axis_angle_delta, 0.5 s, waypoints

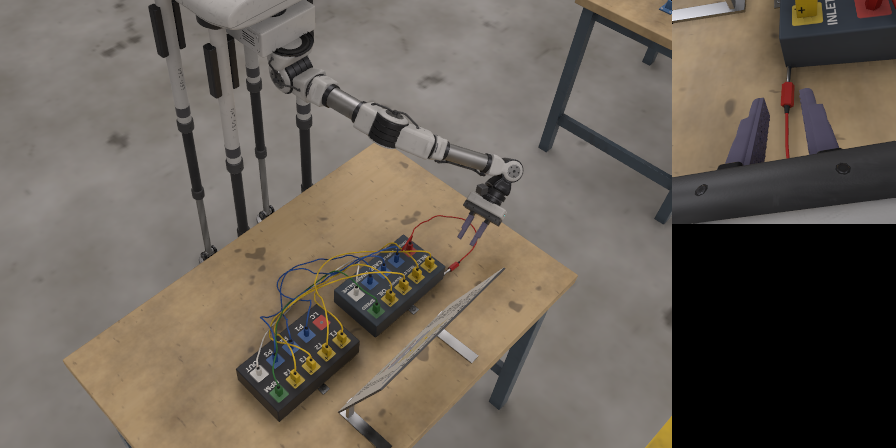R 894 65 85, 10 -80 -59, -99 -15 3, 29. Base. Camera 1512 -1082 1649, -45 45 -77, 70 72 1

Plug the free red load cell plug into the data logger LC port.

position: 0.4 -0.8 -3.0; rotation: -0.03 -0.71 -0.70 2.5
base: 0.0 0.0 0.0
